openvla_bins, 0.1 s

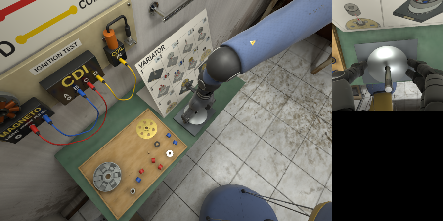R 138 8 771, -1 41 91, 77 -58 26, 102, tips 0 -64 177, 15 61 178, -15 61 178. Base. Camera 750, 4 -39 -92

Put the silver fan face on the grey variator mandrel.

128 129 128 128 128 128 147 128 128 128 128 128 128 128 128 128 128 128 128
